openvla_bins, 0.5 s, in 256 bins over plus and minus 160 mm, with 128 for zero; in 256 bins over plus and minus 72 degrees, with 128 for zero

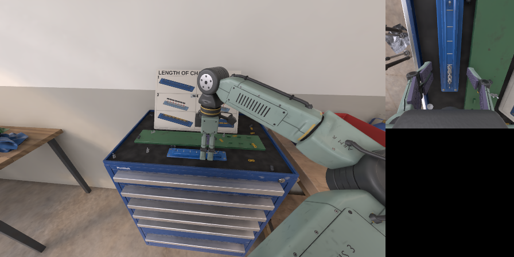R 53 75 488, -2 85 53, 9 -53 85, 76. Base. Head 1 32. Camera 361, 0 -84 -54

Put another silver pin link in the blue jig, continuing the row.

154 103 144 128 131 129 162 128 128 128 128 128
